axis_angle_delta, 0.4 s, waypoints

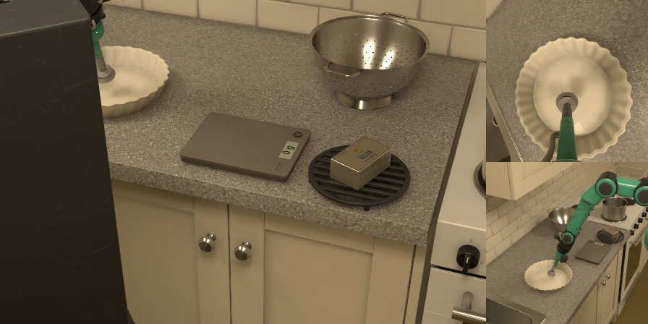R 537 -291 53, 32 -20 -93, -93 -26 -27, 40. Camera -917 58 857, 75 -34 -57, -42 -91 -1

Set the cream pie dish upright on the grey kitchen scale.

position: 1.7 -1.1 -4.8; rotation: 0.47 0.88 0.00 3.6
